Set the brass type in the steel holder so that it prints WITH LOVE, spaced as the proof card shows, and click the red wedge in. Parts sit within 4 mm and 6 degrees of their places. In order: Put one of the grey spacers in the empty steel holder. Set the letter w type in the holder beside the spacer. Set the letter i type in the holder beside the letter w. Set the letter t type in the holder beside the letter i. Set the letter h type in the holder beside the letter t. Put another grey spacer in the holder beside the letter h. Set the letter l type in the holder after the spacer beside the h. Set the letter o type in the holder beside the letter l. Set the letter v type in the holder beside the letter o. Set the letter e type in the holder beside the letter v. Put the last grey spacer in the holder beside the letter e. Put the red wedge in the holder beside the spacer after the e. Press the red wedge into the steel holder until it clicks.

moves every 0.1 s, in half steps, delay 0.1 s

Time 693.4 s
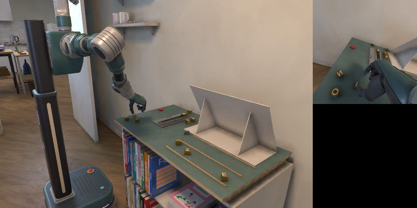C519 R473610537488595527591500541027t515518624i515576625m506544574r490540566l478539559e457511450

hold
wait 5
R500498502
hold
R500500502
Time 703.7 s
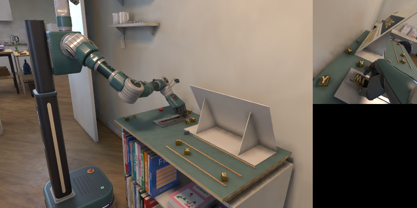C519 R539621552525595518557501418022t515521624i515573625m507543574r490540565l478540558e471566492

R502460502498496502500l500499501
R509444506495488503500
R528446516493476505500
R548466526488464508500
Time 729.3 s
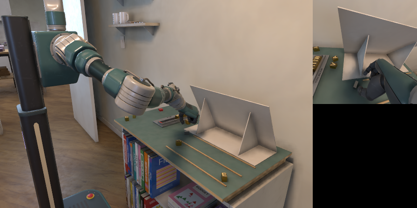C519 R540610495496593537600500510022t515521624i515573625m507544574r490540566l479539560e484544400

hold
R498498500
hold
hold
hold
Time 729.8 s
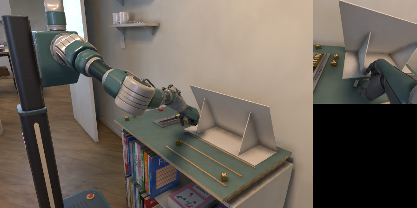C519 R540612495496593537599500512022t515521624i515573625m507544574r490540566l479539560e484545401

R497506504
R497514507
R496526511
R495536513
R495540515
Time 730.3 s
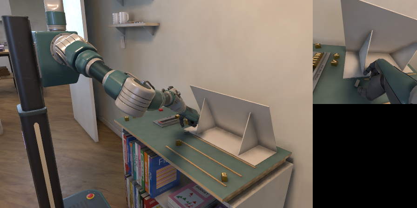C519 R540615496496593537599500512022t515521624i515573625m507544574r490540566l479539560e484547402

R495538515500498500500
R495528513
R497518508
R497508504
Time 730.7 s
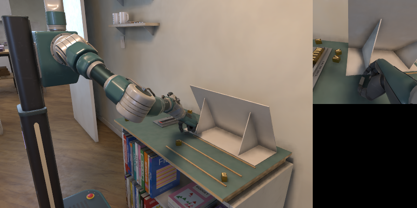C519 R540623499495593537599500513022t515521624i515573625m507544574r490540566l479539560e484553406

R498502502
hold
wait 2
Rt500503500i500496500
hold
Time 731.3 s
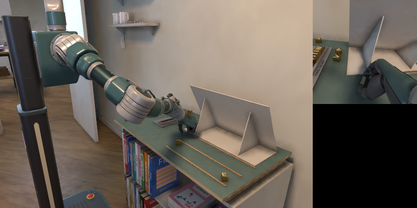C519 R540624500495593537599500513022t515521624i515573625m507544574r490540566l479539560e484554406

Rt500503501i500495500
Rt499503501i499495500
Rt499503500i499495500
Rt500505500i500495500
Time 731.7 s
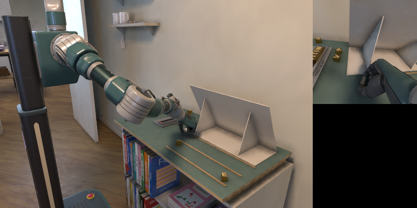C519 R540624500495593537599500513015t515525625i515567625m507544574r490540566l479539560e484554406

Rt500505500i501494500
Rt500501500i500499500
Rt500504498i500495498l500500499
Rt500509497i501491497m500500497r500500497l500500498
Rt501512497i502488497l501500497
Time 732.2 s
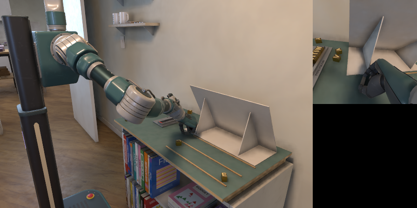C519 R540624500495593537599500513012t515527624i515564625m507544574r490540566l479539559e484554406

Rm500500497r500500497
R498490500m500500497r500500497l501501497
R498474502m500500497r500500497
R494456511500506498500m500500497r500500497l500500498
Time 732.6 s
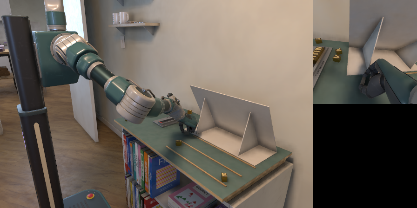C519 R540623500495593537599500513011t515528624i515563626m507544569r490540562l479539556e484553406

R489442528500518498500m500500497r500500497l500500498
R483446550500530500500e515520537
R477464567500542502500t502511497m500500497r500501498l500501498
R474478576500550500500
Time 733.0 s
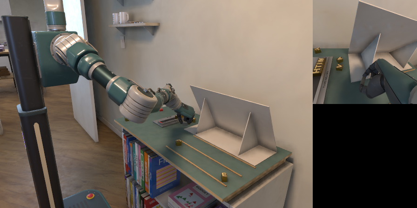C519 R538612507501593537600500497011t515528624i515563626m507544566r491540559l479540553e486554409

R474486576500554500500m500500497r499501498
R474490574500556500500
R476492575500556500500m500501499r500501499l500501499
R474496574500556500500e495540635
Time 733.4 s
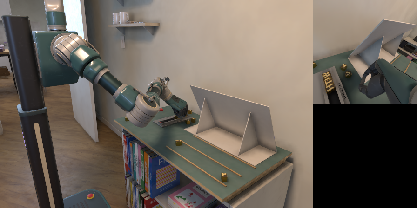C519 R533609523515593534591500458011t515528624i515563626m507544563r490541557l479541552e488568431

R474498576500554500500e491526639
R476502577500550500500r499501499e481516637
R476508575500546500500e474508627
R479516557500536498500
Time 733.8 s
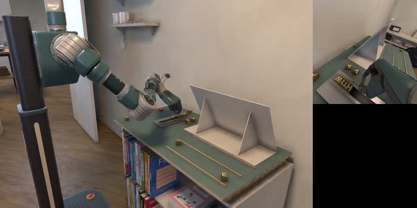C519 R529609539527593526569501427011t515528624i515564626m507545563r490542556l478541551e485575460

R486524530500522498500
R495522507500510500500
R498512500500504500500
hold
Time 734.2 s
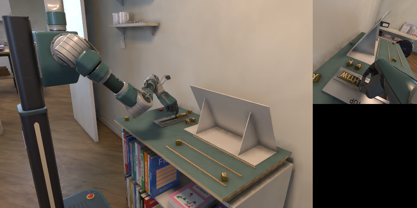C519 R527614544531593522557500418011t515528624i515564626m507545563r490542556l478541551e481576474

R498498502
hold
hold
R500502498509500508500
R501510496518500513500
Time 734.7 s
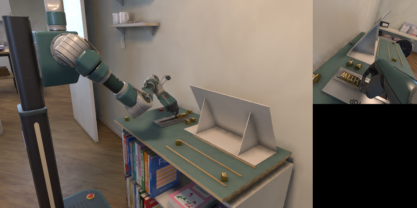C519 R527614545530593522557501418011t515528624i515563626m507545563r490542556l478541551e481576474

R501520494514500511500
R498524498507498505500
R500520500
R500512498
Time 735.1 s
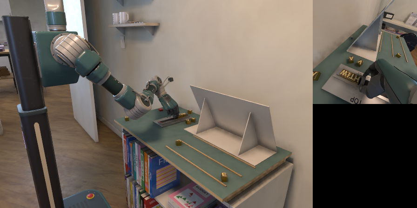C519 R528618544524592531557512419011t515528624i515564626m507545563r490542556l478541551e480578471

R502508498495500495500
R502504502491500492500
R501502508489500492500
R501502508489502492500
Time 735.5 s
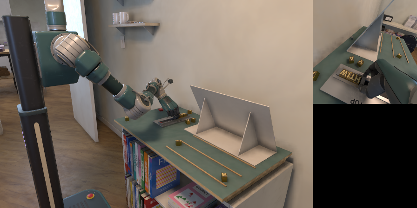C519 R529620544527593527557507418011t515528624i515563626m507545563r490542556l478541551e480578472

R499502506491502494500
R497502506494500497500
hold
hold
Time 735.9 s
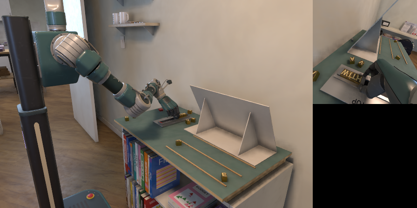C519 R529621545530593521557500418011t515528624i515564626m507545563r490542556l478541551e479577475

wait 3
Rt501505499i501494498
Rt500499500i500499500
Ri500501500
Rt500498500i500502500
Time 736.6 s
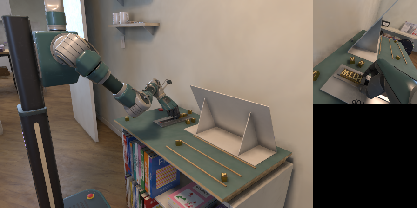C519 R529621545530593521557500418013t515527624i515564626m507545563r490542556l478541551e479577476

Rt500498500i500502500
Rt500497500i500503500
Rt500492500i500511500m500499504r500500503l500499502
R498500500i500514500m500499506r500499504l500498505
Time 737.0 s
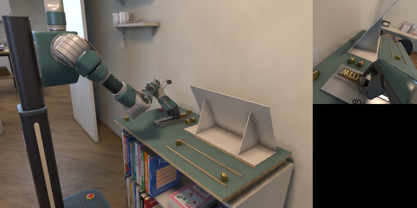C519 R529621545530593522557501418017t515524624i516566625m507545563r490542556l478541551e479577476

Ri500513499m499500506r500498507l500499504
Ri500503500m499500506
Ri500498500m500499505r500500503l501500502
Rm500499504r500500502
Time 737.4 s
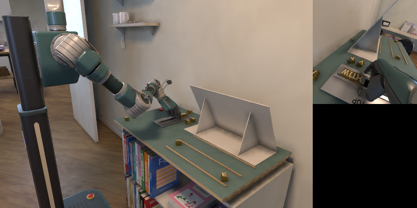C519 R529621545530593522557501418029t515518624i515579625m506544571r490540563l478540556e479577476

Ri500498500r500500502
Rr500500502l500500502
R498498500
R498496500
R498488500l501500501
R498474500
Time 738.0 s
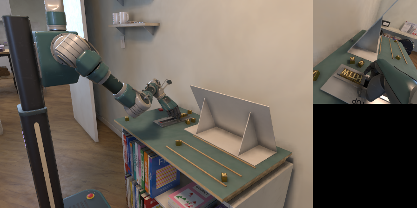C519 R529621545530593522557501418027t515518624i516576625m506543574r490540566l478540559e479577475

R496458487500496500500l501499501e518490481
R497448463498488500500e528490448
R500452435498478500500
R500468413498468500500
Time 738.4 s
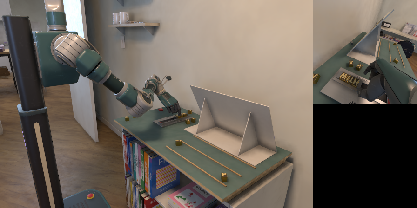C519 R529613542529593523560500420027t515518624i516576625m506543574r490540566l479539560e483576470

R500480402498460502500
R498488404498456502500e513474354
R499492408498454502500e507460355
R498494410498454502500e498448355
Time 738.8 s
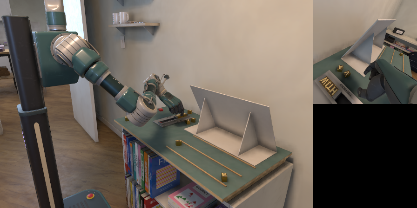C519 R529608522522593529580500440027t515518624i516576625m506543574r490540566l479539560e486573442

R500494411498452500500e492432358
R500496411498452500500e487416363
R498498410498452502500e481400372
R498498410498452502500e476384386
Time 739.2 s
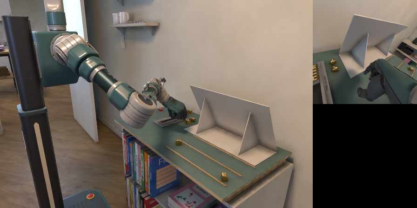C519 R529607503510594533596500471027t515518624i515576625m506543574r490540566l479539560e485559412

R499496408498454500500
R499498406498456500500
R501502409498460500500
R500506413498466500500
